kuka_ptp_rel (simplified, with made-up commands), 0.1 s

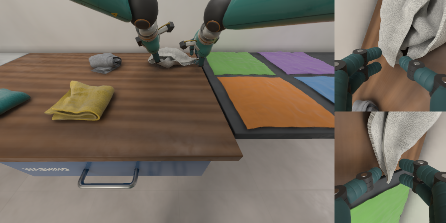R joints 73 30 -69 60 31 -49 52, 724 -123 839, 73 1 -69, 67 21 71, 23, tips 0 -21 146, 12 20 147, -12 20 146. L joints 87 27 -92 65 -147 51 -69, 706 57 864, 77 1 -63, -58 -38 -72, 23, tips 0 21 145, 12 -20 147, -12 -20 147. Torso joints 478. Base. Head 0 45. Camera 189 0 1035, 71 0 -71, 0 -100 0

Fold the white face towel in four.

R: PTP_REL {A1 0.08, A2 -0.23, A3 0.02, A4 -0.69, A5 0.19, A6 0.37, A7 -0.32}
R: GRIP(23.4)
L: PTP_REL {A1 -0.08, A2 -0.33, A3 -0.02, A4 -0.78, A5 0.11, A6 -0.40, A7 -0.25}
L: GRIP(23.8)
